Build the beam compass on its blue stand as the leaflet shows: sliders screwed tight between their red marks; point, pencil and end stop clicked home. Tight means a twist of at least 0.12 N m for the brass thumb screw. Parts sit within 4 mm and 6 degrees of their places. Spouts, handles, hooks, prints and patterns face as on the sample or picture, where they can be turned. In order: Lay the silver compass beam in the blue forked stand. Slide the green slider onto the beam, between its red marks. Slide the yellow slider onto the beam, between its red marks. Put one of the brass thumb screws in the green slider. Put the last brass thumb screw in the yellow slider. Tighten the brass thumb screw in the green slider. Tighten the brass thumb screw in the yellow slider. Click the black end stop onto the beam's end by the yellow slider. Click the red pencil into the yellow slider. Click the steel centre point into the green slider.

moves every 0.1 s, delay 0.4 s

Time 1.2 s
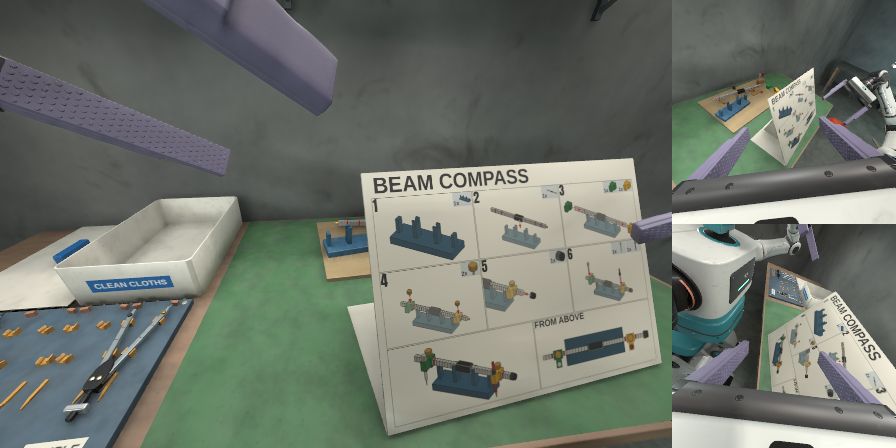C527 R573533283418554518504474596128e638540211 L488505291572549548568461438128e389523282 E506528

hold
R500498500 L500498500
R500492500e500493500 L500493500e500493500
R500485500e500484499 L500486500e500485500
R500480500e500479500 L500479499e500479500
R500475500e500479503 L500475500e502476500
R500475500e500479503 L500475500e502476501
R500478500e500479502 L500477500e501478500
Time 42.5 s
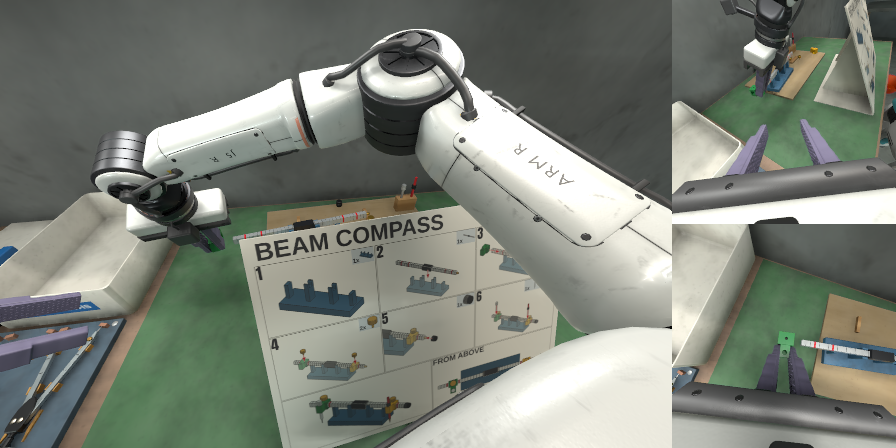C541 R435595336487591540595499532015e517515312 L414577288557557559572500431060e380566179 E475542

R501500500
hold
hold
hold
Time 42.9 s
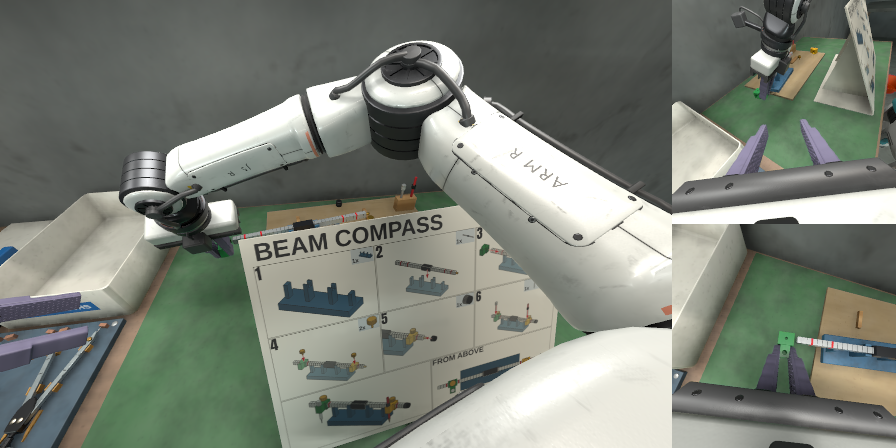C541 R438599337487591540595500531015e519517314 L414577288557557559572500431060e379566179 E475542

R501499501
R503499502499501499500
R505499502
R506500502
R506500502
hold
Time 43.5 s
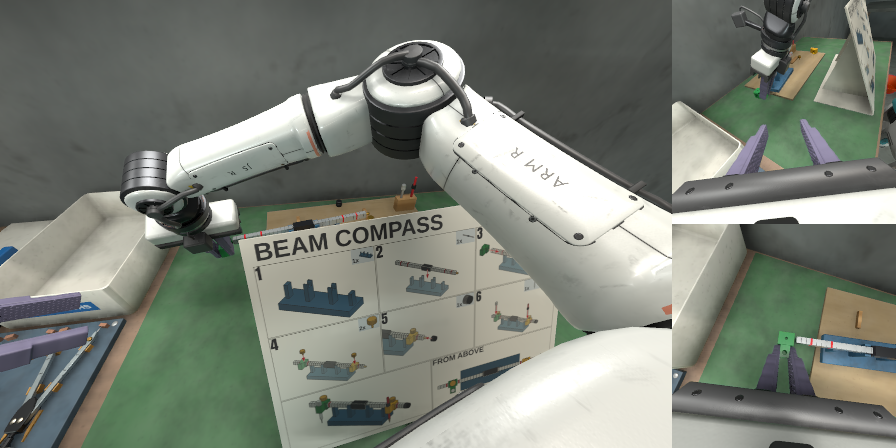C541 R438599337487591540595500531015e519516314 L414577288557557559572500431060e379566178 E475542

hold
hold
R507500502
R513500504
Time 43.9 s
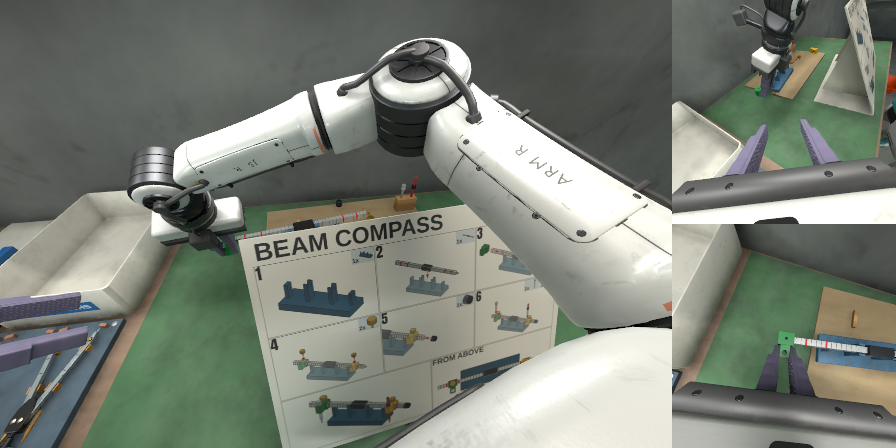C541 R440598338488591539595500530015e521516315 L414577288557557559572500431060e379566178 E475542

R517500506
R519500506
R519500506
R518500505
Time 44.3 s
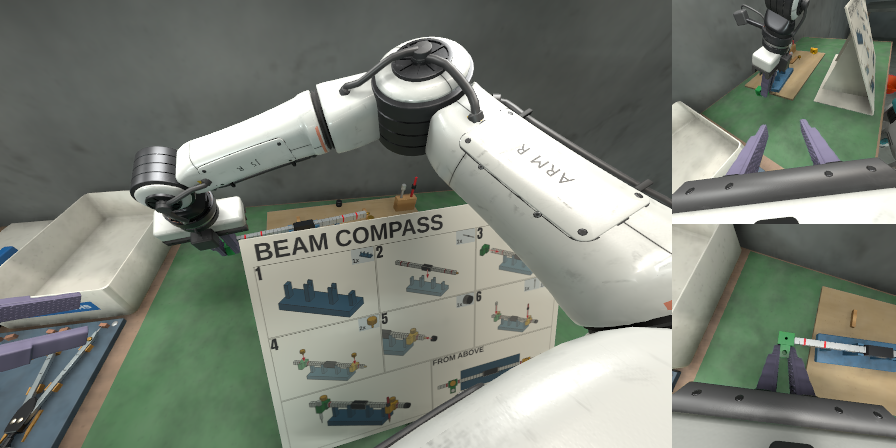C541 R442598338488591540595499530015e522516315 L414577288557557559572500431060e380566179 E475542

R513500503
R507500502
R503500501
Re501496499
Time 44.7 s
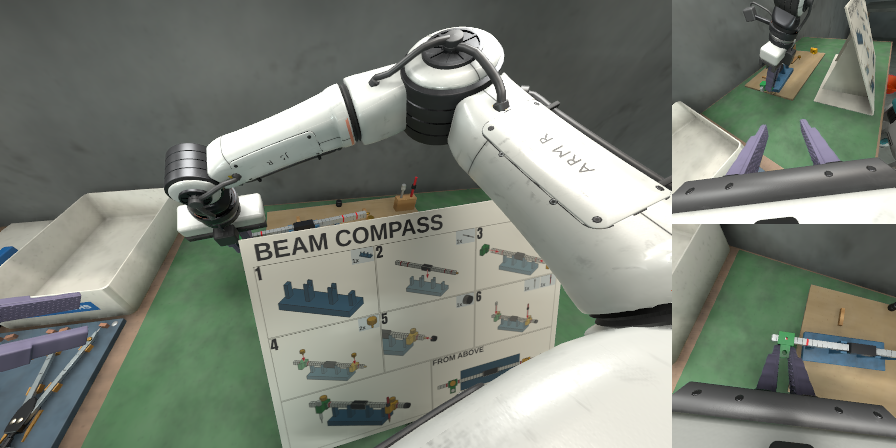C541 R449598341488591540595500530015e529514319 L414577288557557559572500431060e379566178 E475542

hold
hold
hold
R500500500500500500514
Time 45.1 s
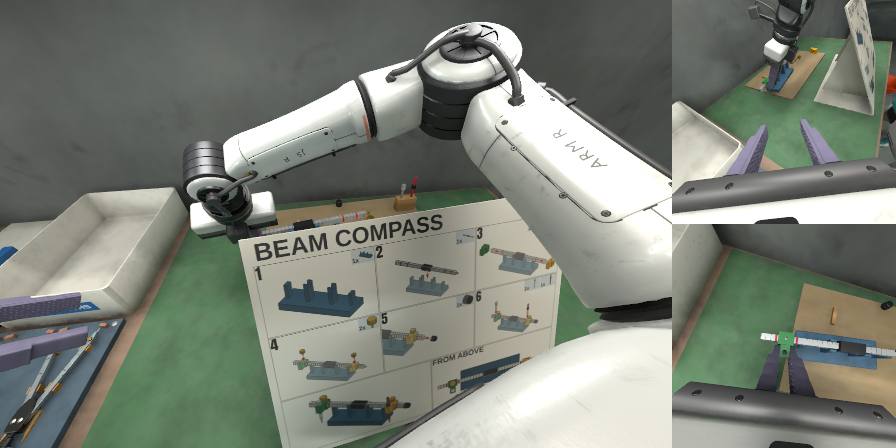C541 R453598342488591540595500530015e533514320 L414577288557557559572500431060e379566178 E475542

hold
hold
hold
R500498500
R500488499
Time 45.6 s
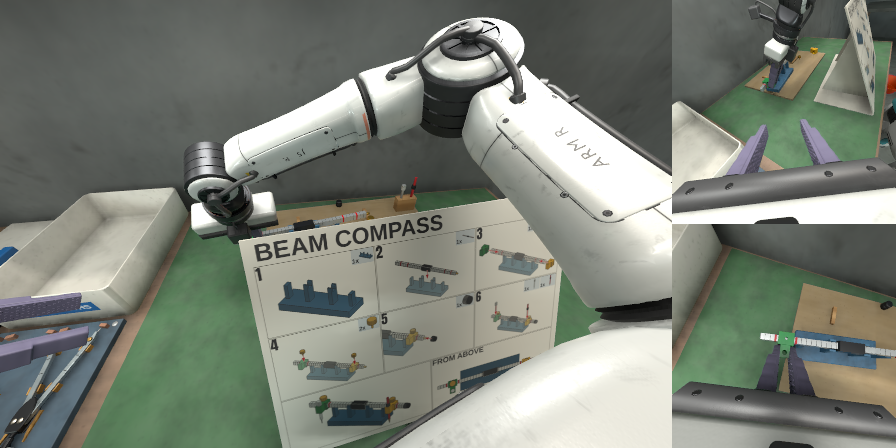C541 R453599342488591540595500530015e533513319 L414577288557557559572500431060e379566178 E475542

R503477498500499500534
R515474499500496500500
R528477502500493500500
R541486506500489500500
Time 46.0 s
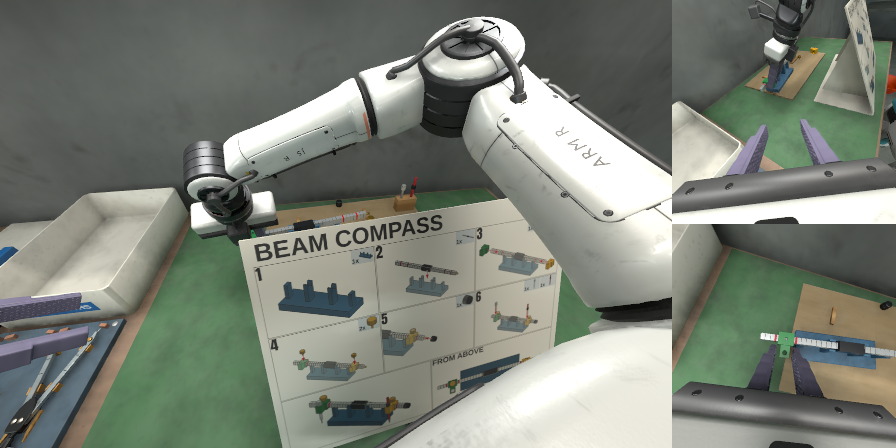C541 R453598342488591539595500530029e533513319 L414577288557557559572500431060e380566178 E475542

R549495509500486500500
R553500510499486500500
R553500510499486500500e566506496
R553498510500486499500
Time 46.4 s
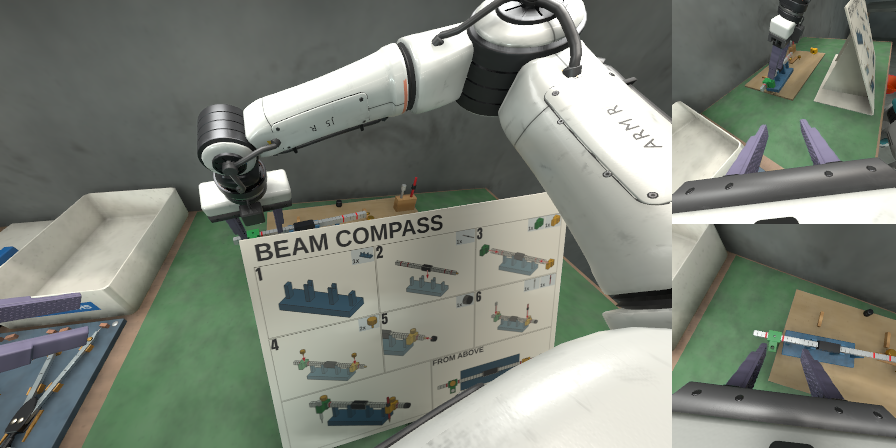C541 R462587343484591539593500538063e542507320 L414577288557557559572500430060e380566178 E475542

R552496510500486499500
R553497510500486500500
R553497511500486500500
R553498510500486499500
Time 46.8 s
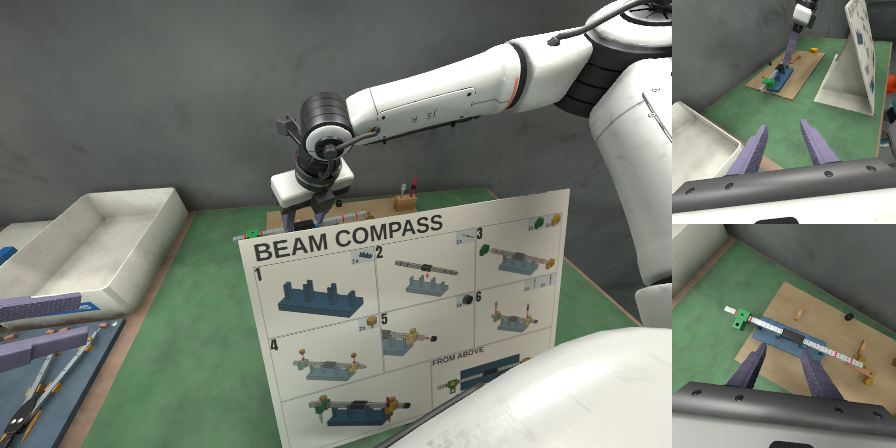C541 R485586347476591534582500557063e571508321 L414577288557557559572500430060e379566178 E475542

R553499510500485499500e544521472
R553501510500485499500
R553502510500486500500
R553503510500486500500
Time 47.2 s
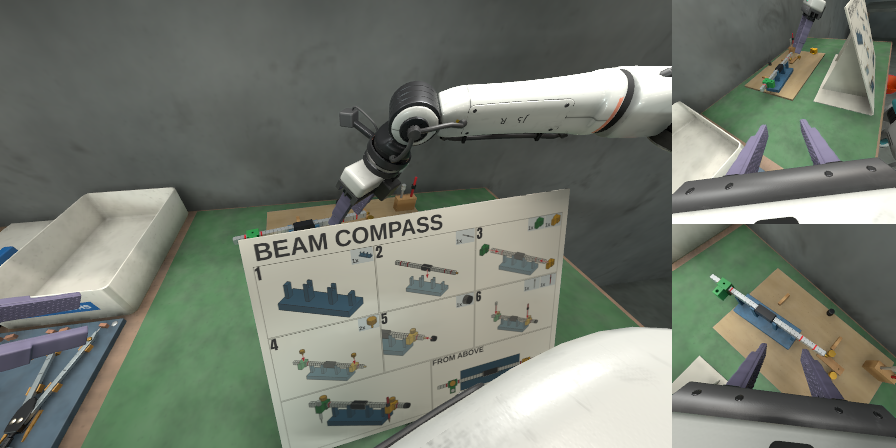C541 R508585352469591529568500573063e598516313 L414577288557557559572500430060e379566178 E475542

R554503510500485499500
R554503510500485499500
R553505509500486499500
R549513509500486499500
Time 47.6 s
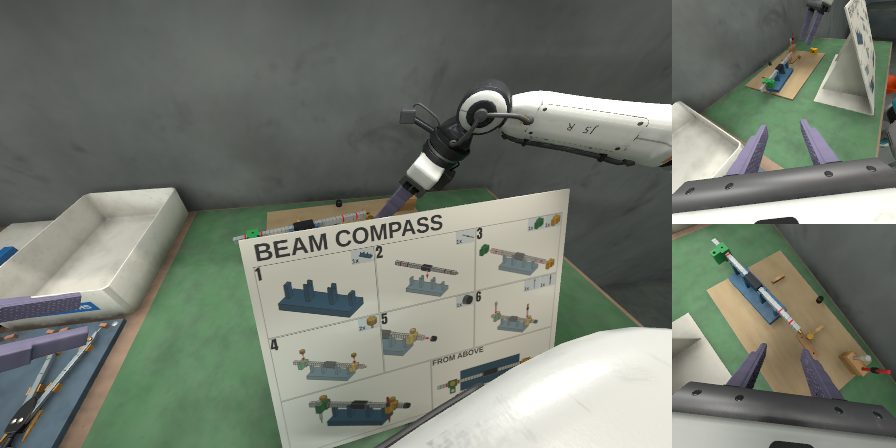C541 R531585356463590521551500586063e617527301 L414577288557557559572500430060e379566178 E475542

R543523508501488499500
R531532506501492499500
R517535503500495499500
R507525502
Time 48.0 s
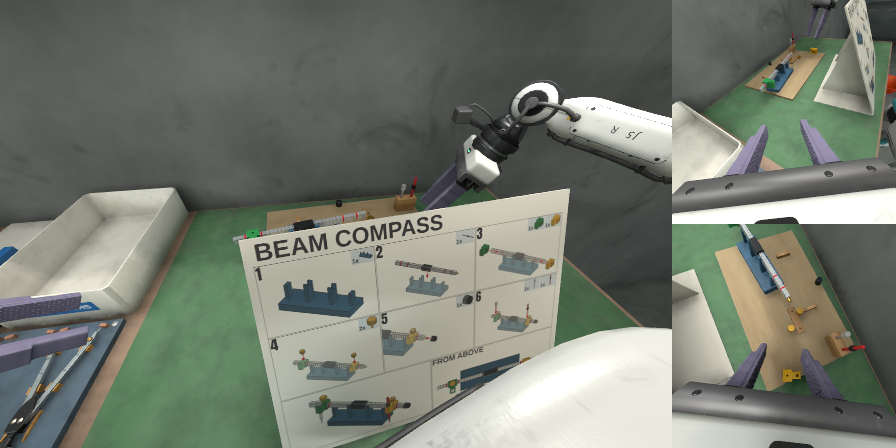C541 R555587360459590513531501595063e624535291 L414577288557557559572500431060e379566178 E475542

R502511501
R501503500501500500500
hold
hold
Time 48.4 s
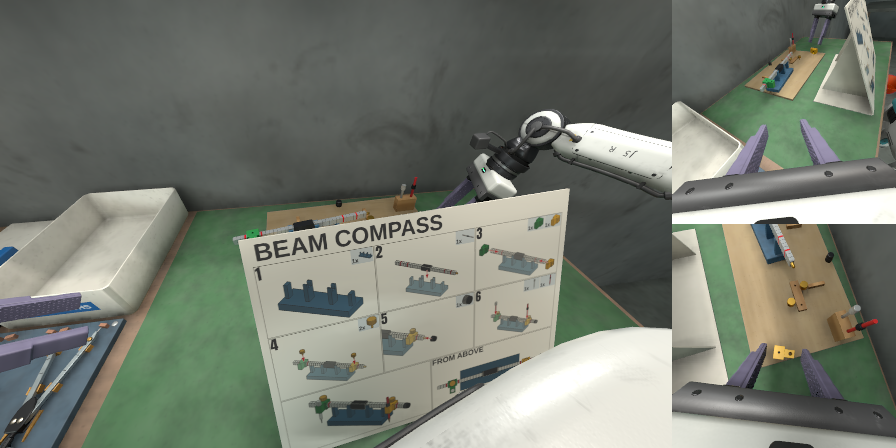C541 R566601362459591508520501598063e626538289 L414577288557557559572500431060e379566178 E475542

hold
R499509501
R498518501500499500500
R497522501
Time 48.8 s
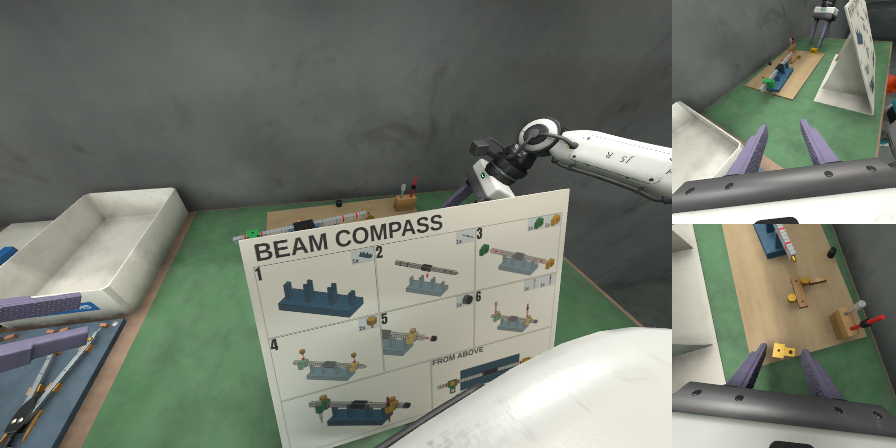C541 R567602363459591509520500598063e626538288 L414577288557557559572500431060e379566178 E475542

R496519501
R497510500
hold
R500500500
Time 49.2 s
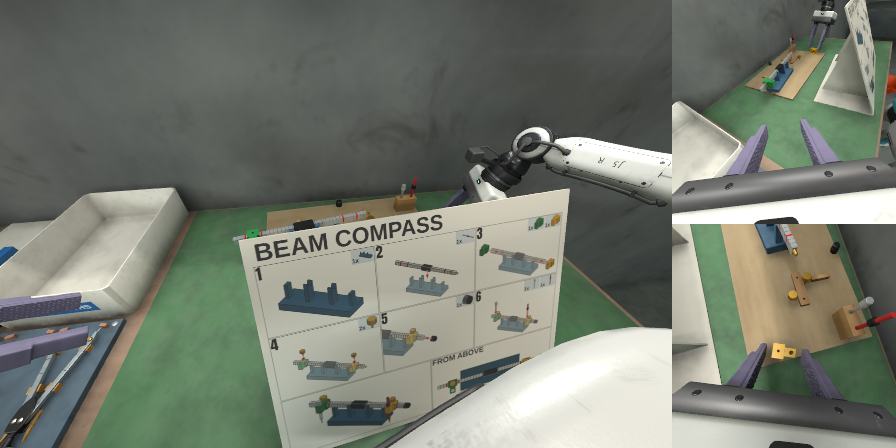C541 R566607363459591508519500598063e625538289 L414577288557557559572500431060e379566178 E475542

R500500500500500500460
R500500500500500500460
R500500500500500500460
R500500500500500500460
R500500500500500500460
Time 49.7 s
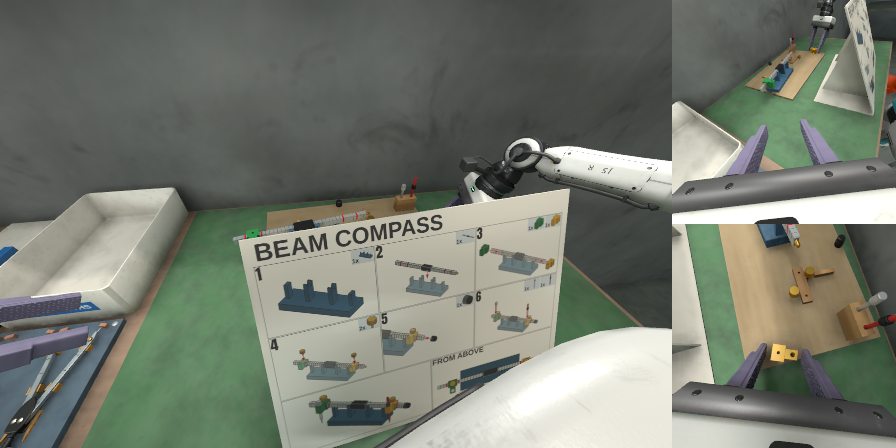C541 R565611363459591508519500598063e625538290 L414577288557557559572500431060e379566178 E475542

R500500500500500500490
R500500500500500500490
R500500500500500500490
hold
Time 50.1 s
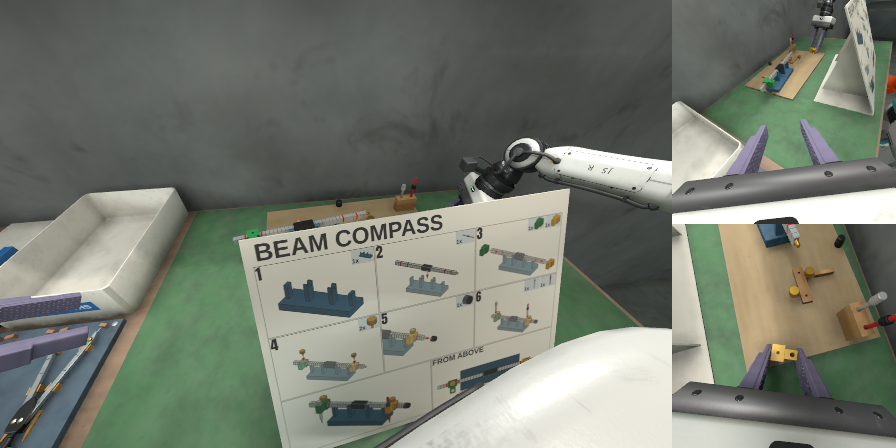C541 R565611363459591508519500598043e625538290 L414577288557557559572500431060e379566178 E475542

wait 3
R500489500
R498476501500504500500
R492465504500517500500
R486460507500530500500
R483459508500537500500
R482463509499540500500
R482472509499542500500
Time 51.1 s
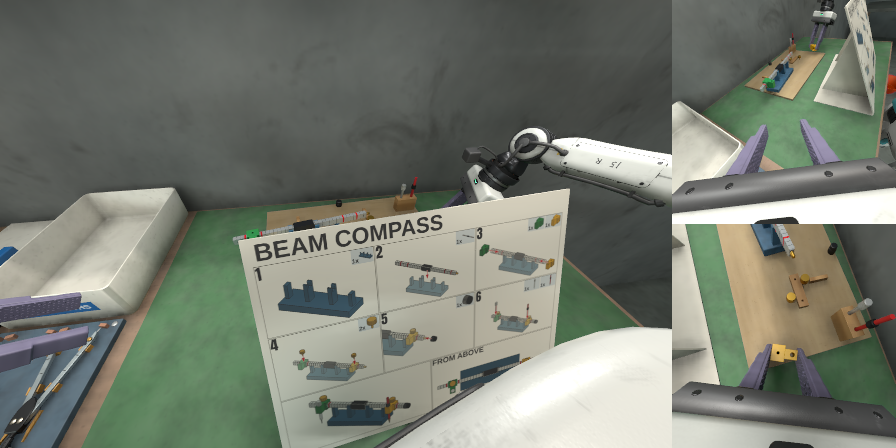C541 R564605363459591511525500597043e625538289 L414577288557557559572500431060e379566178 E475542

R483482508500542500500
R483491507500542501500e482480523
R484496506500542501500e477477528
R485498506500542500500e471476531
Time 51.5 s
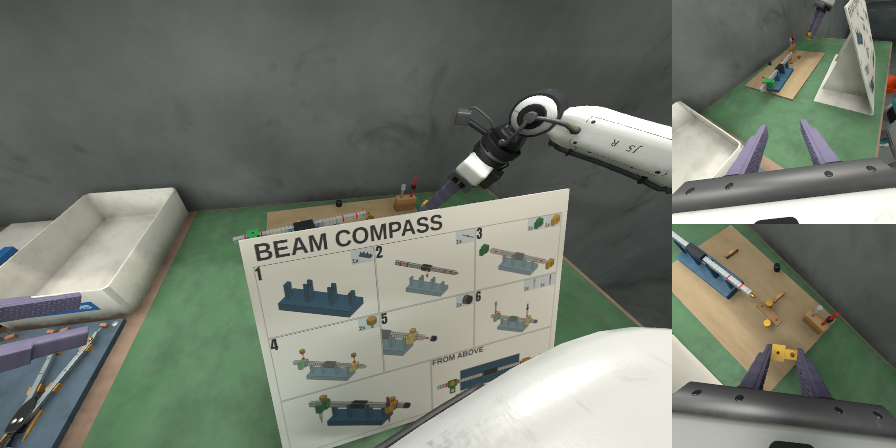C541 R557588367471591531572500569043e626537289 L414577288557557559572500431060e379566179 E475542

R485502504500542500500
R485502504500542500500
R484505503500542501500
R484511502500542501500e450487529
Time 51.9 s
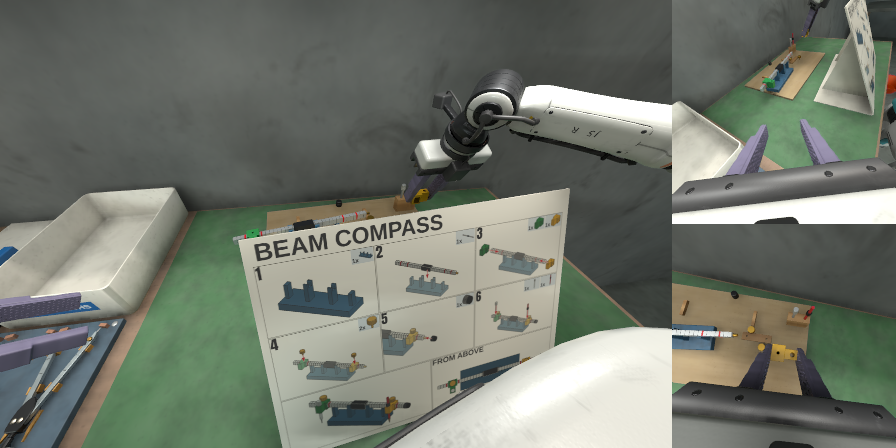C541 R550584370495591542599500513043e618529299 L414577288557557559572500431060e379566179 E475542

R484517502501542500500e448492526
R483523501501542500500
R482526500500540500500
R479522497500532501500
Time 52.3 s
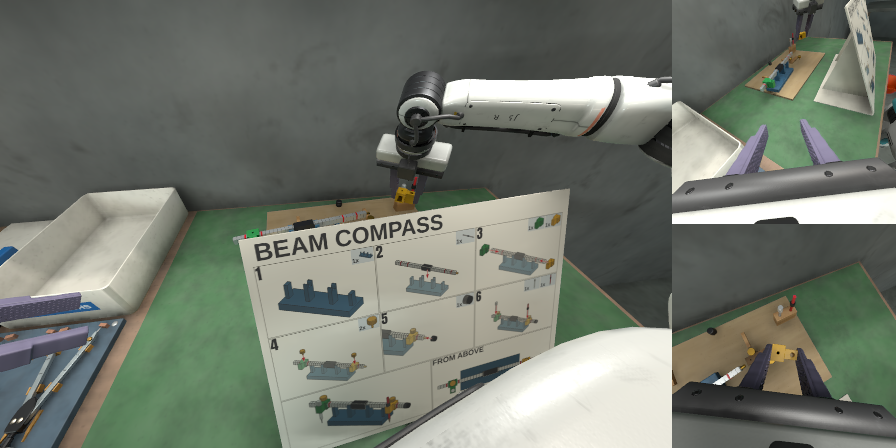C541 R543586371520591537588500452043e600520313 L414577288557557559572500431060e379566178 E475542

R476515495501521501500
R482508496501511500500
R491502498
R497500499
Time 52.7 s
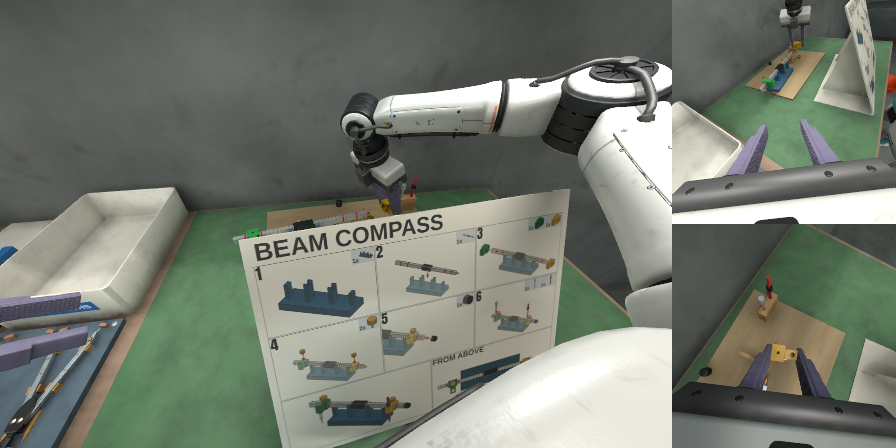C541 R535595371538591518544499410043e577520324 L414577288557558559572500431060e379566178 E475542

hold
hold
hold
R499500500
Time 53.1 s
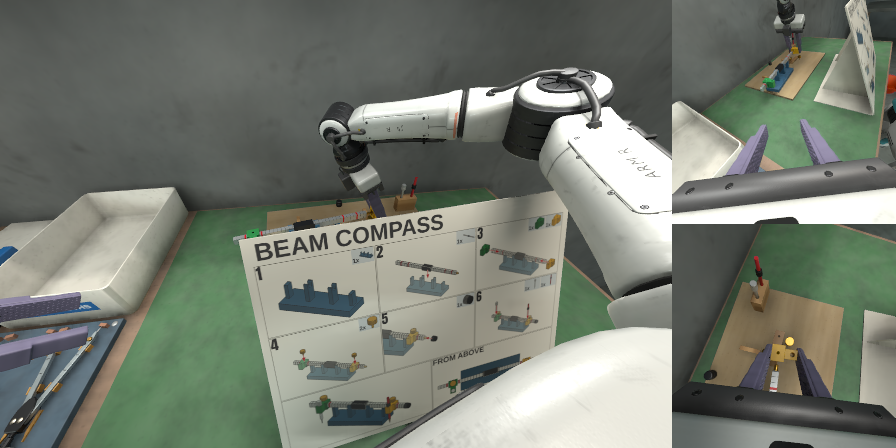C541 R529598370541590513531500405043e567523326 L414577288557557559572500431060e380566178 E475542

R497500499
R495500498
R494499498
R495499498
R495500498
R494500498
